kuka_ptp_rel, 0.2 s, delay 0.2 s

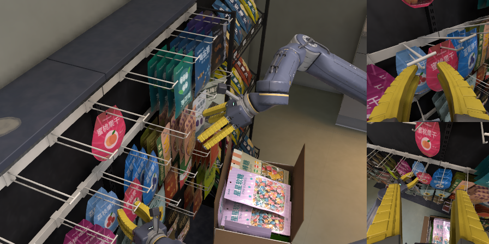R joints 116 9 -91 85 -143 95 -127, 729 67 1365, 79 6 -62, 0 -100 -9, 110. L joints 66 20 -47 38 -59 40 -101, 954 186 1093, 73 -68 -7, -68 -72 -14, 43. Camera 637 995 2135, 13 -77 -62, -99 -16 -1

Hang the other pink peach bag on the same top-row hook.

R: PTP_REL {A1 0.03, A2 -0.08, A3 -0.01, A4 -0.03, A5 0.00, A6 0.03, A7 0.02}
L: PTP_REL {A1 1.08, A2 -2.13, A3 0.64, A4 -3.94, A5 0.31, A6 1.23, A7 -2.61}
L: GRIP(42.1)
